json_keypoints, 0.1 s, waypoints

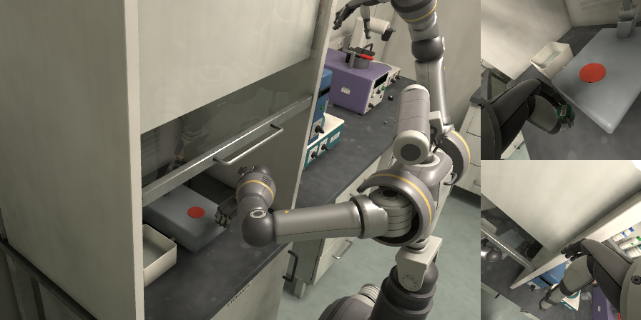R 431 -33 736, 0 0 -100, 100 0 0, 81, tips 13 -10 103, 18 89 104, 3 90 105, -11 90 102, -24 88 86. L 609 229 103, 16 -15 -98, -31 -95 10, 23, tips 13 -20 105, 18 -56 106, 3 -55 105, -10 -49 102, -23 -50 92. Camera -70 1201 1111, 46 -70 -54, -79 -60 10
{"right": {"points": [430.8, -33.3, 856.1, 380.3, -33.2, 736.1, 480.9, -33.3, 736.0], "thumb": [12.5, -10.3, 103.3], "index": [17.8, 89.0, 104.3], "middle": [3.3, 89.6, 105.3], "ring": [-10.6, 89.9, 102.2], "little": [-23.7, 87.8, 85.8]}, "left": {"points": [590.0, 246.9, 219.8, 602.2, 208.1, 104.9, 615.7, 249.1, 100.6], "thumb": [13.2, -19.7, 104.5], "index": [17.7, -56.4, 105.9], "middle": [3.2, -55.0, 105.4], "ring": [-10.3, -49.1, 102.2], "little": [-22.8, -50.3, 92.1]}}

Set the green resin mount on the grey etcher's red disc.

{"right": {"points": [430.7, -33.4, 856.0, 380.2, -33.3, 736.0, 480.8, -33.4, 735.9]}, "left": {"points": [632.7, 265.3, 237.4, 638.7, 228.9, 122.3, 655.5, 253.1, 119.3], "thumb": [14.4, -33.4, 101.6], "index": [17.4, -47.6, 103.9], "middle": [3.5, -52.4, 104.4], "ring": [-10.3, -49.7, 102.2], "little": [-22.9, -51.0, 92.1]}}
